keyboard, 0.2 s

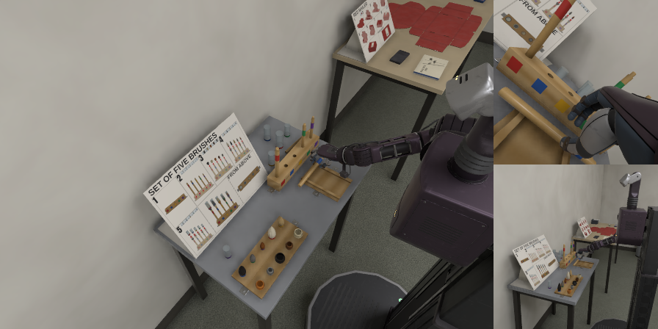R 206 1003 813, -27 94 21, -74 -34 58, 23, tips 13 21 105, 20 57 105, 5 57 106, -8 33 56, -18 33 50. Base. Camera 1058, -5 77 63, 100 7 0

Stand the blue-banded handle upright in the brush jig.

> a1 w1
